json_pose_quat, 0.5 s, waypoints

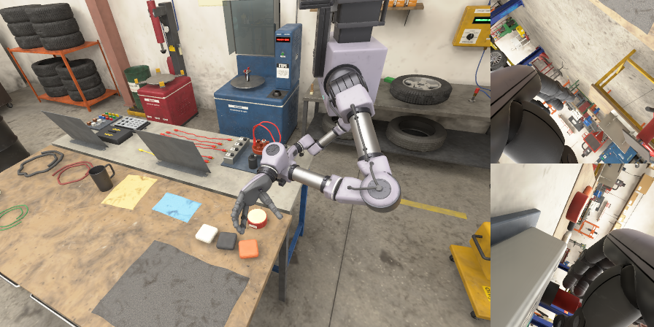R 276 -157 89, 97 1 -25, -1 100 -1, 30, tips 15 24 124, 22 69 125, 5 70 126, -11 40 65, -27 38 58. L 319 585 446, -25 95 -18, -93 -19 30, 96, tips 15 12 123, 26 -105 124, 5 -106 125, -16 -106 122, -40 -102 103. Base. Camera 270 1049 1019, 12 -78 -61, -99 -9 -8
{"right": {"position": [0.276, -0.157, 0.089], "rotation": [0.611, -0.007, 0.792, -0.001], "gripper": 0.030, "thumb": [0.015, 0.024, 0.124], "index": [0.022, 0.069, 0.125], "middle": [0.005, 0.070, 0.126], "ring": [-0.011, 0.040, 0.065], "little": [-0.027, 0.038, 0.058]}, "left": {"position": [0.319, 0.585, 0.446], "rotation": [0.307, -0.527, 0.557, 0.563], "gripper": 0.096, "thumb": [0.015, 0.012, 0.123], "index": [0.026, -0.105, 0.124], "middle": [0.005, -0.106, 0.125], "ring": [-0.016, -0.106, 0.122], "little": [-0.040, -0.102, 0.103]}, "base": [0.000, 0.000, 0.000]}

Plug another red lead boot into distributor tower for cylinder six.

{"right": {"position": [0.230, -0.142, 0.130], "rotation": [0.580, -0.005, 0.815, 0.016], "gripper": 0.031, "thumb": [0.014, 0.024, 0.125], "index": [0.023, 0.069, 0.126], "little": [-0.027, 0.038, 0.059]}, "left": {"position": [0.318, 0.585, 0.446]}}
